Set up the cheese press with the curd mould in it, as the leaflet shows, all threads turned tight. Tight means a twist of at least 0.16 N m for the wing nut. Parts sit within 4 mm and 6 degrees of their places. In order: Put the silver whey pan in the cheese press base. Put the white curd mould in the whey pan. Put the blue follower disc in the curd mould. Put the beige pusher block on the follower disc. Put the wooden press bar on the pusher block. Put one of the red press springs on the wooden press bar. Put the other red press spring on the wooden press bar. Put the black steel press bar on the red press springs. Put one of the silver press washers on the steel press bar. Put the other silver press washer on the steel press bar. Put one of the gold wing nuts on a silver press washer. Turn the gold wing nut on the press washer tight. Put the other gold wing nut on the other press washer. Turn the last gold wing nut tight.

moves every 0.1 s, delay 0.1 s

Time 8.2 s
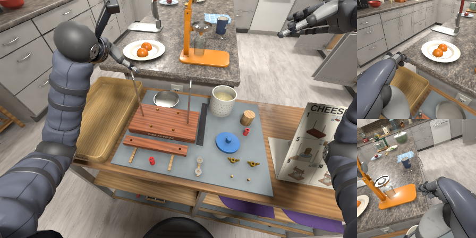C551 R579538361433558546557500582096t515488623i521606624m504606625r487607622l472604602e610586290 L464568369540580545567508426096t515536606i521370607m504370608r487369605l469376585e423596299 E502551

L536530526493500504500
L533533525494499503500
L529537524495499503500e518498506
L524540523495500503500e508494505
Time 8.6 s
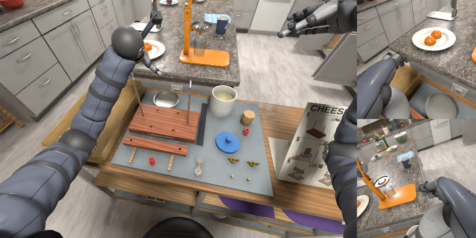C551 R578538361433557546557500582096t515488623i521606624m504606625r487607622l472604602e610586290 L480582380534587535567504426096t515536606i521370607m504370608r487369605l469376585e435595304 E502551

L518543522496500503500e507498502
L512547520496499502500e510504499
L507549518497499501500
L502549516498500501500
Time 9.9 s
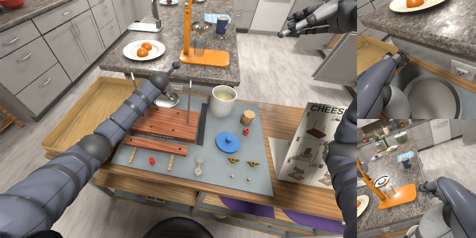C551 R578538361433557546557500582096t515488623i521606624m504606625r487607622l472604602e610586290 L486629398527593525568500427096t515536606i521370607m504370608r487369605l469376585e443600302 E502551

L501506501
L503513503
L506518504e505499501
L506519504
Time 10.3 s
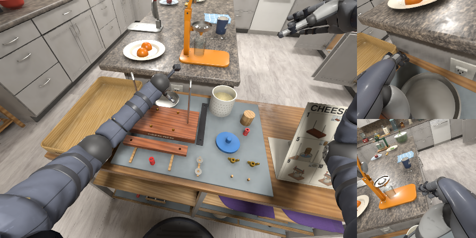C551 R579538361433557546557500582096t515488623i521606624m504606625r487607622l472604602e610586290 L487633399527593525568500427096t515536606i521370607m504370608r487369605l469376585e444600302 E502551

L505517503
L505516502
L504512502
L503508502
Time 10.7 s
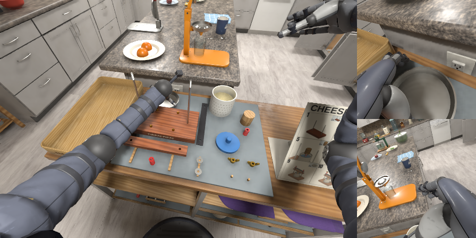C551 R578538361433557546557500582096t515488623i521606624m504606625r487607622l472604602e610586290 L489641400527593525568500427096t515536606i521370607m504370608r487369605l469376585e447600302 E502551

L501504501
L500501500
hold
hold
Lt500494506i500509507m500508507r500509507l502508508
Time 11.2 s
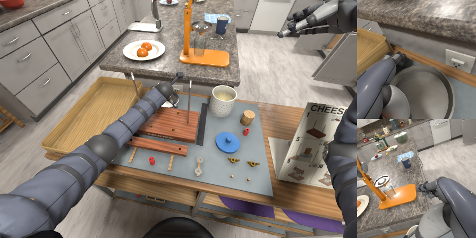C551 R579538361433557546557500582096t515488623i521606624m504606625r487607622l472604602e610586290 L490642400527593526568500427096t515536606i521370607m504370608r487369605l469376585e449601302 E502551

Lt500488510i500512510m500512510r500513510l502511511
Li500512510m500512510r500512510l502512511
Lt500497504i500512509m500512509r500512508l500505504
Lt500502497i500502500m500499499r500504503l500498499
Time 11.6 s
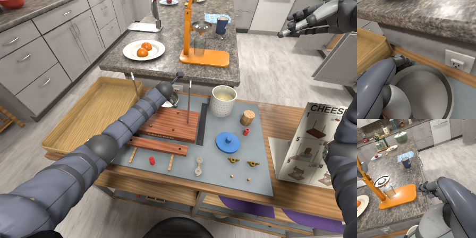C551 R578538361433557546557500583096t515488623i521606624m504606625r487607622l472604602e610586290 L490642400528593526568500427096t515529613i521379616m504381618r487381615l472390599e448600302 E502551

Lt500500499i500502500m500498497
Lt500497501i499502500m500499498l499497497
Lt500491506i500504503m500504502r500503502l499502501
Li500504503
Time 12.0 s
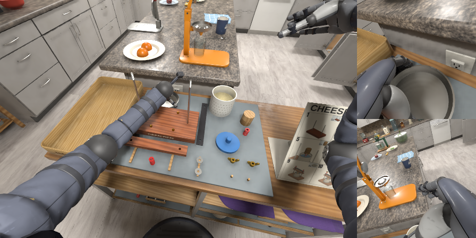C551 R578538361433557546557500582096t515488623i521606624m504606625r487607622l472604602e609586290 L490642400527593526568501427096t516529613i521381616m504381617r488384616l472390598e448600302 E502551

Lt499495503r500504502
Lt498496501i500507503m500504501r500504502l500499499
R500500501 L500498500t497496501i499508503
L500489500i499509504m500505502
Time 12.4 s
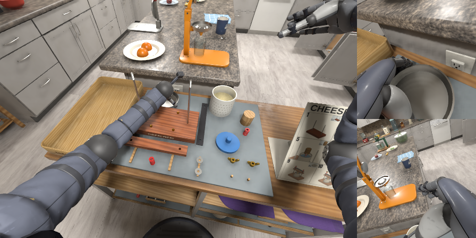C551 R579538361433557546557500582096t515488623i521606624m504606625r487607622l472604602e610586290 L490641400527593526568501427096t517525616i521380617m504382619r488385618l472393601e449600302 E502551

L501477501500502499500t496495502m500506502
L502465500500505500500i500510504r500503501
L504457498500507500500t496494502i500511504m501507502
L506453496500507500500
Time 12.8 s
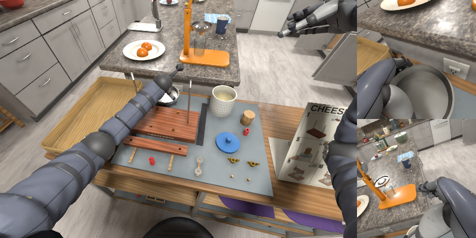C551 R579538361433557546556500583096t515488623i521606624m504606625r487607622l472604602e610586290 L490630400528593524564500424096t517524617i521380616m504382619r487386618l472393601e447599303 E502551

L508458488500507500500t495493502i500512505m501508502l501499499e491491505
L511467474500506500500e487500499
L508481462500506500500t494492502i499514506m500509502r500504501l501500500
L502496455500506500500
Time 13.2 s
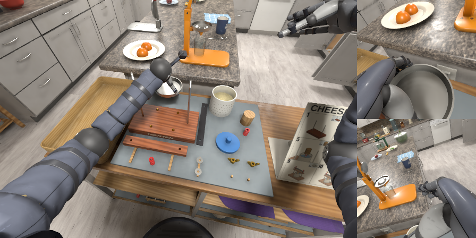C551 R579538361432557546556500583096t515488623i521606624m504606625r487607622l472604602e609586289 L494614392531593522557501418096t516524617i522380616m504382619r487386618l472393601e443596304 E502551

L497506452500505500500t494490503i499515506m500510503
L494512452499505500500
L493515455499504500500r501502501e475518475
L492517460500503500500e476515476
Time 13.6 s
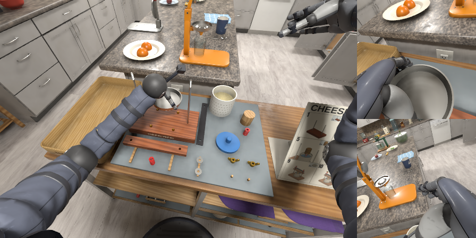C551 R579538361432557546556500583096t515488623i521606624m504606625r487607622l472604602e610586290 L493616372532593520550501413096t515524617i521380616m504382619r487386618l472393600e434605296 E502551

L493518470500503500500
L495518481499502500500
L498513491t496491503i499515506r500504501l501502501
hold
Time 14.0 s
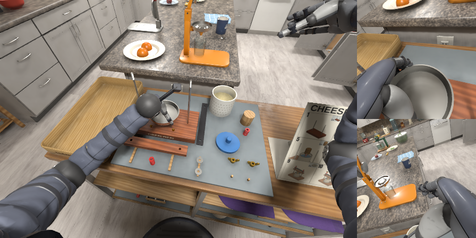C551 R579538361433557546556500583096t515488623i521606624m504606625r487607622l472604602e610586290 L490624360533593518547501412096t515524617i521380616m504382619r488385618l472393600e426611287 E502551

hold
Lt496491503r501501500l500501500
hold
L500501499
L501502498499500499500
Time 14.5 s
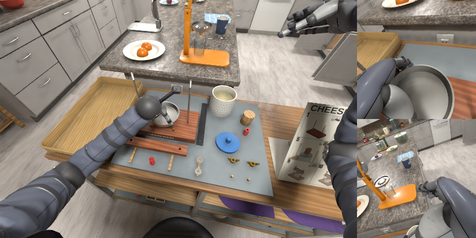C551 R579538361433557546557500583096t515488623i521606624m504606625r487607622l472604602e610586290 L490625360533593518547501412096t515525617i521381617m504383620r487387617l472394601e425611286 E502551

L502504498
L501505499
L500506499
L500506499
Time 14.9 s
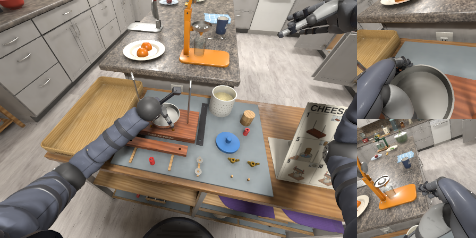C551 R579538361433557546557500582096t515488623i521606624m504606625r487607622l472604602e610586290 L491627360533593517547499412096t515525617i521381617m504383620r488386617l472394601e425612285 E502551

L500507499
L499507500t497491502m501510502l501501500
L499506500
L500505500
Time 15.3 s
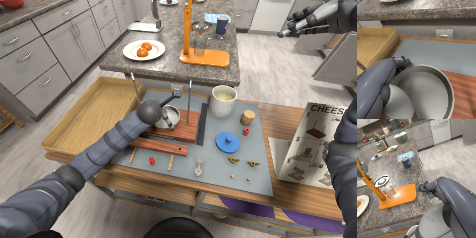C551 R579538361433557546557500582096t515488623i521606624m504606625r487607622l472604602e610586290 L491630359533593517547499412096t515524617i521381617m504383620r488386617l472394601e425613283 E502551

L500504500
hold
hold
L500499500
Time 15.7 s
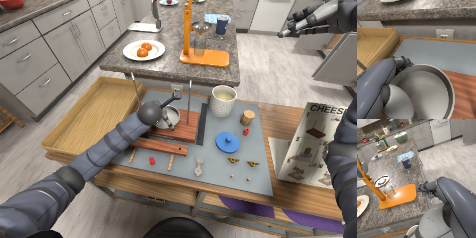C551 R579538361433557546557500582096t515488623i521606624m504606625r487607622l472604602e610586290 L491630360533593519547501412096t517524617i522381616m505383619r488386617l472394601e425614283 E502551

L499495500
L499495500499500500500t494492502i498515506m499511503l501502501
L500497499500500501500
L501501499
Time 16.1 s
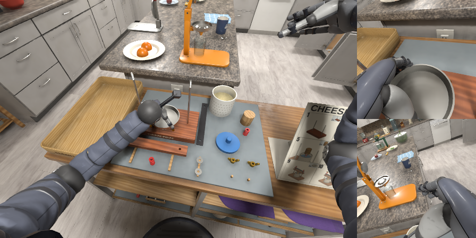C551 R579538361433557546557500583096t515488623i521606624m504606625r487607622l472604602e610586289 L491629359533593518547500412096t517524617i521381616m504383619r488386617l472394601e425613283 E502551

L500505499
L500507500
L500507500
L500507500
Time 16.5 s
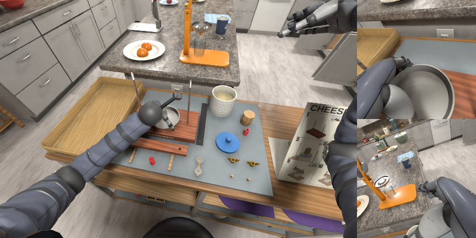C551 R579538361433557546557500583096t515488623i521606624m504606625r487607622l472604602e610586290 L491631360532593519547501412096t517524617i521381616m504383619r488386617l472395601e425614283 E502551

Lt493492502m501510503r501502501l502502501
hold
hold
L500500500497501499500
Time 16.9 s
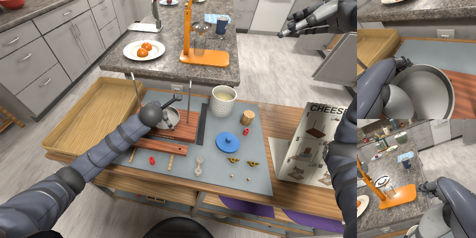C551 R579538361433557546557500582096t515488623i521606624m504606625r487607622l472604602e610586290 L491631360531593520548503412096t517524617i521381617m505383619r488386617l473395601e425614283 E502551

L500495500
L500495500498500499500t493492502m500513503r501503501
hold
L500501499
